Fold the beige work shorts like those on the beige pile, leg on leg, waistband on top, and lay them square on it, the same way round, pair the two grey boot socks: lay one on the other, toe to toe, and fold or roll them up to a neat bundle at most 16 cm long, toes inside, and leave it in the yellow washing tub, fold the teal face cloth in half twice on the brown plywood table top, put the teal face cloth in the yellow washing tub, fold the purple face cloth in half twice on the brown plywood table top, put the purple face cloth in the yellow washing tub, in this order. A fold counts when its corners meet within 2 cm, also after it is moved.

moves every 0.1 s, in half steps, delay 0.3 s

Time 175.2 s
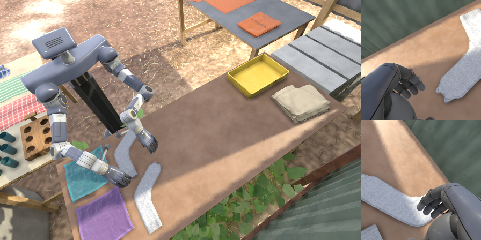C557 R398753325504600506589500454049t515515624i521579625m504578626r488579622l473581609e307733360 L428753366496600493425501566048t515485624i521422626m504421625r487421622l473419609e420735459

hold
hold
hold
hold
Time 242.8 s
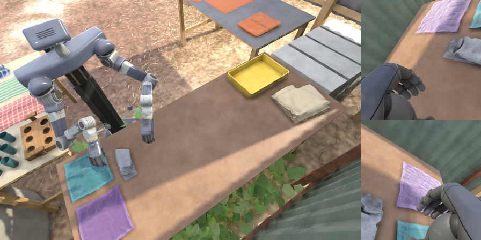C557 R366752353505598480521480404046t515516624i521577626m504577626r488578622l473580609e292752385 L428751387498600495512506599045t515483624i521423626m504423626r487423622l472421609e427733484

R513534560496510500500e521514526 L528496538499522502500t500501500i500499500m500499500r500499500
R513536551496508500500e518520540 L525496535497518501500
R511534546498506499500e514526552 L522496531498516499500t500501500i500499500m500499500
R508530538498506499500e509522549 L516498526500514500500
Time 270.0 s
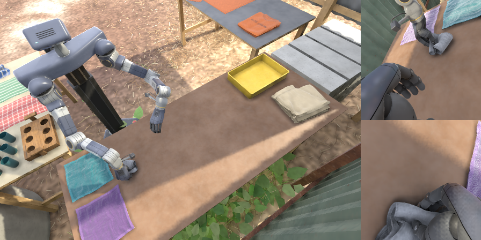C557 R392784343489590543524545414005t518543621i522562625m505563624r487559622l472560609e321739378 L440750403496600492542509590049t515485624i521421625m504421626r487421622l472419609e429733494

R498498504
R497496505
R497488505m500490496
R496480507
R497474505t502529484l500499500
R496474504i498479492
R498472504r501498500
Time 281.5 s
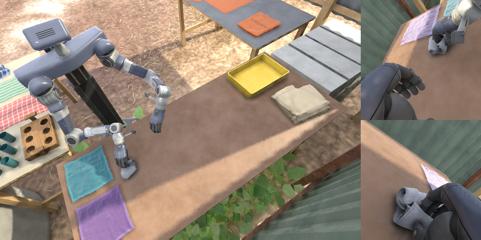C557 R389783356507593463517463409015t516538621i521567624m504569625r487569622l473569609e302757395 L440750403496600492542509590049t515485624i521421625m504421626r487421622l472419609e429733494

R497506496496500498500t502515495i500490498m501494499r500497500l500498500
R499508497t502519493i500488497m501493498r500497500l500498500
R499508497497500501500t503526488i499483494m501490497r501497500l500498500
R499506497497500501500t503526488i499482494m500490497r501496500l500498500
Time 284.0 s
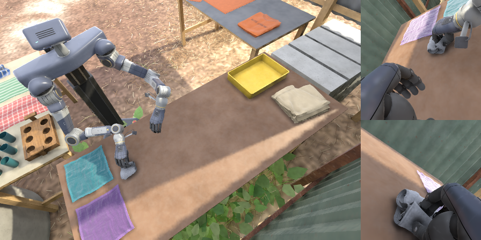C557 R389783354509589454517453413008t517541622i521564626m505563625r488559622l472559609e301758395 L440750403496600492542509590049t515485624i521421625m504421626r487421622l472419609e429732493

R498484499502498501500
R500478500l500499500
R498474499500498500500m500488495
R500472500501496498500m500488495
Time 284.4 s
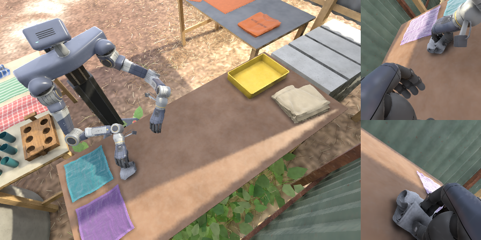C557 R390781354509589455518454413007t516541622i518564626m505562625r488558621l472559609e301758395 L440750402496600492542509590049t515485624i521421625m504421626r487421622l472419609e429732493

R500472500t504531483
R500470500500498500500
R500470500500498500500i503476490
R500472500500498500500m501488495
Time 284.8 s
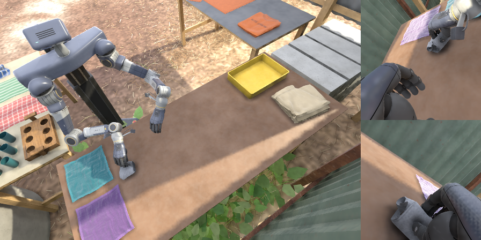C557 R390777354510589456520455413007t516541622i517564626m504562625r488557621l472558609e301757394 L440750402496600492542509590049t515485624i521421625m504421626r487421622l472419609e429732494

R500474500500498500500l500499500
R500472500500496500500
R500474500m500487495
R498480499e505490485
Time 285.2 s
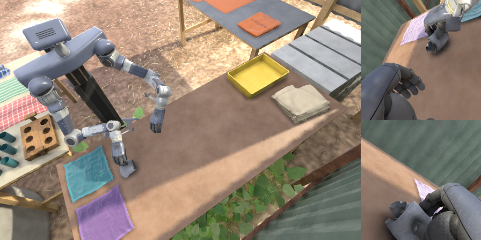C557 R390771353510589456521455413007t518541622i521563626m504562625r488557621l472558609e302756393 L440750402496600492542509590049t515485624i521421625m504421626r487421622l472419609e429732494

R500486500i498476490
R498492499500498500500
Ri500475490
R497500501500500500500
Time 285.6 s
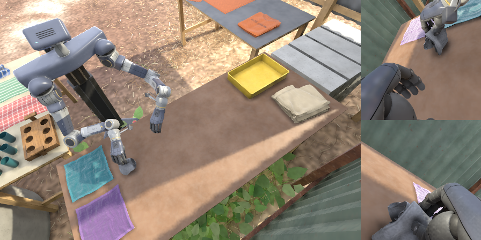C557 R391766353511589456522455414007t518541622i521563626m504562626r488557621l472557609e303755390 L440750402496600492542509590049t515485624i521421625m504421626r487421622l472419609e429732494

hold
hold
hold
hold
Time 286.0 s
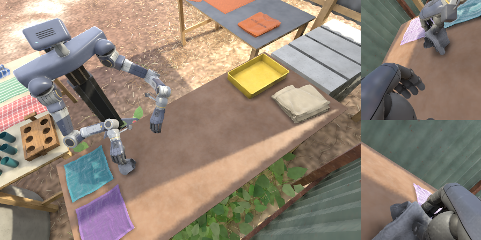C557 R391765353511589457523455414007t517541622i517563626m504561626r488556620l472557609e303755390 L440750402496600492542509590049t515485624i521421625m504421626r487421622l472419609e429732494

hold
hold
hold
hold
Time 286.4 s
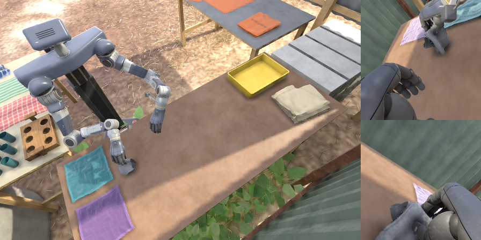C557 R391765353511589457523455414007t517541622i517563626m504561626r488556620l472557609e303755390 L440750402496600492542509590049t515485624i521421625m504421626r487421622l472419609e429732494

hold
hold
R499496502 L499496502
R499486502e503486499 L499486502e501486498
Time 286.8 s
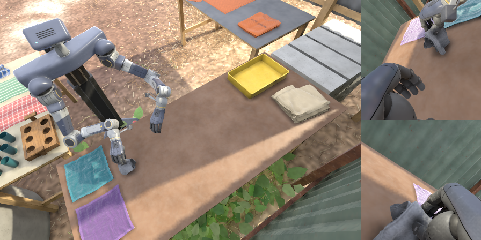C557 R391765353511589457523455414007t517541622i517563626m504561626r488556620l472557609e303755390 L440750402496600492542509590049t515485624i521421625m504421626r487421622l472419609e429732494

R497470501e503470499 L497472501e501470498
R497456501e503460499 L497458501e502458496
R497448501e504456497 L497448501e503454495
R497450501e504456497 L497448501e503454495
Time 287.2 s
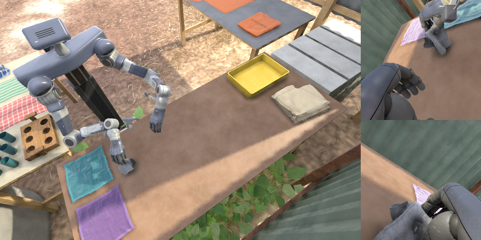C557 R391763353511589457523455414007t517541622i517563626m504561626r488556620l472557609e303754390 L440748402496600492542509590049t515485624i521421625m504421626r487421622l472419609e430731494

R497454501e504456497 L497454501e502456496
R497458501e503458499 L497458501e501458498
R499460502e503458499 L497460501e499458497
R497460501e502458501 L497460501e499458497
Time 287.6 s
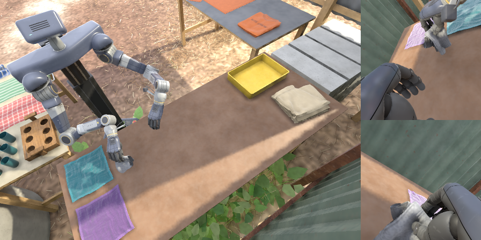C557 R391752353511589457523455414007t517541622i517563626m504561626r488556620l472557609e304742389 L440736402496600492542509590049t515485624i521421625m504421626r487421622l472419609e430720493

R497458501e503458499 L497458501e499458497
R497458501e503458499 L499458502e502458496
R497460501e503458499 L499460502e501458498
R497470501e499460502 L497470501e498462499
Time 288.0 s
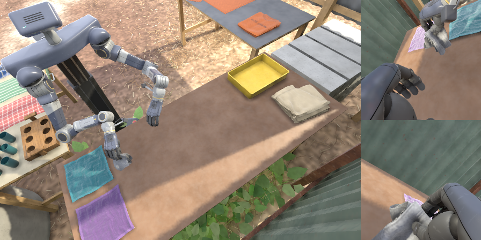C557 R391743353511589457523455414007t517541622i517563626m504561626r488556620l472557609e304733389 L440728402496600492542509590049t515485624i521421625m504421626r487421622l472419609e430711493

R497486501e499476502 L497486501e496480498
hold
hold
hold
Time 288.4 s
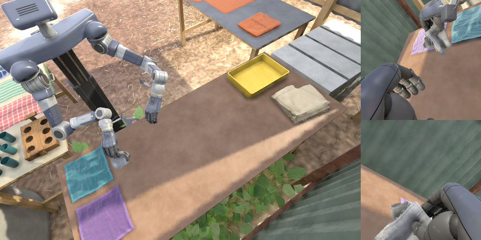C557 R391737353511589457523455414007t517541622i517563626m504561626r488556620l472557609e303726390 L440722402496600492542509590049t515485624i521421625m504421626r487421622l472419609e429704494

hold
hold
B500501500
B501504500
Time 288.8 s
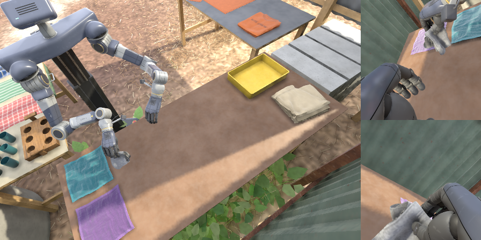C557 R391737353511589457523455414007t517541622i517563626m504561626r488556620l472557609e303726390 L440722402496600492542509590049t515485624i521421625m504421626r487421622l472419609e429704493

B502508500
B502513500
B503517500
B504521500
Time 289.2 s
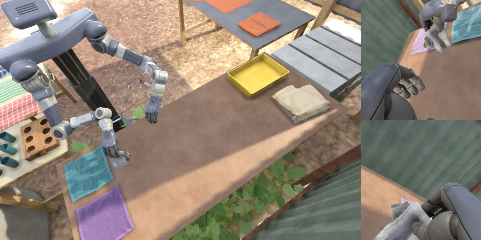C557 R392737354511589457523455414007t517541622i517563626m504561626r488556620l472557609e305726391 L441721403496600492542509590049t515485624i521421625m504421626r487421622l472419609e431704494

B505525500
B505529500
B506532500
B506536500
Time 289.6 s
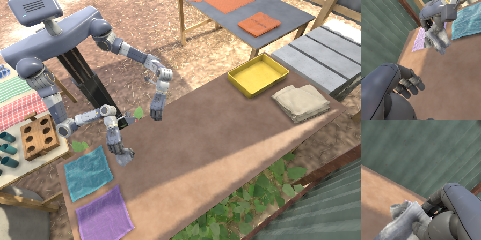C557 R399737359511589457523455414007t517541622i517563626m504561626r488556620l472557609e312726396 L449722408496600492542509590049t515485624i521421625m504421626r487421622l472419609e438704499

B507540500
B508543500
B509546500
B509549500
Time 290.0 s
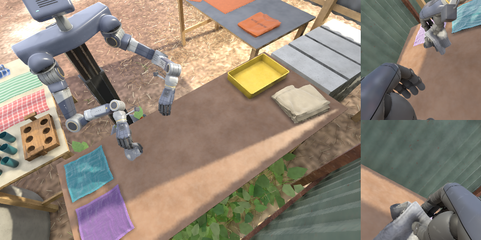C557 R412737368511589457523455414007t517541622i517563626m504561626r488556620l472557609e325726405 L462722417496600492542509590049t515485624i521421625m504421626r487421622l472419609e451704508

B510552500
B510555500
B511558500
B511560500
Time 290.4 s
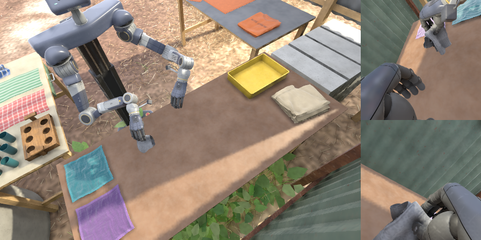C557 R431737380511589457523455414007t517541622i517563626m504561626r488556620l472557609e343726417 L480722429496600492542509590049t515485624i521421625m504421626r487421622l472419609e469704521

B511562500
B512564500
B512566500
B512567500
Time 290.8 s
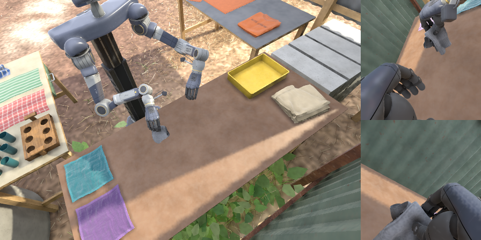C557 R453737395511589457523455414007t517541622i517563626m504561626r488556620l472557609e365726432 L502722444496600492542509590049t515485624i521421625m504421626r487421622l472419609e491704536

B513568499
B513569499
B513570500
B513571500
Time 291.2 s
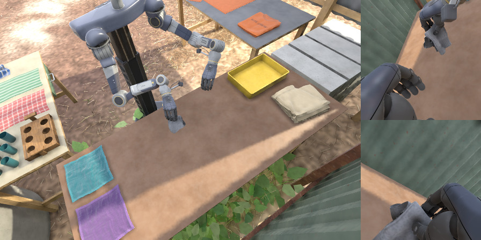C557 R477737412511589457523455414007t517541622i517563626m504561626r488556620l472557609e390726449 L527722461496600492542509590049t515485624i521421625m504421626r487421622l472419609e516704552

B513571500
B513571500
B513570500
B513570500
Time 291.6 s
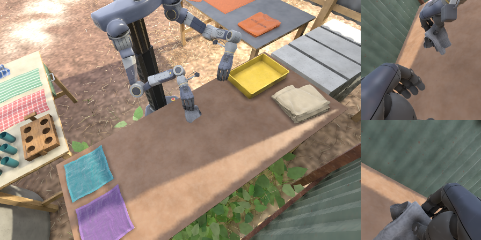C557 R500737427511589457523455414007t517541622i517563626m504561626r488556620l472557609e409726462 L550722476496600492542509590049t515485624i521421625m504421626r487421622l472419609e536704565

B512569500
B512568500
B513567500
B513566500
